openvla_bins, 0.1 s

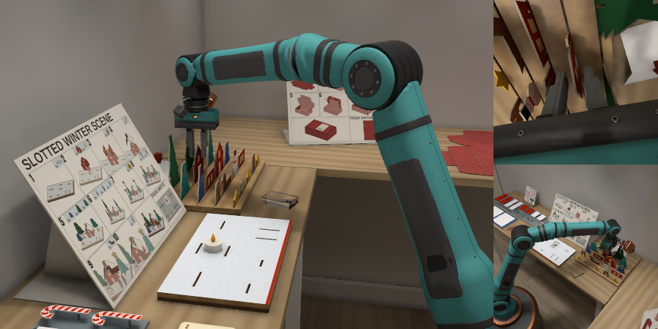R -133 -32 1473, 0 94 33, -98 -7 18, 22. Base. Camera 548, 0 -94 -33

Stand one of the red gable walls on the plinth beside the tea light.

128 128 128 128 128 128 52 128 128 128
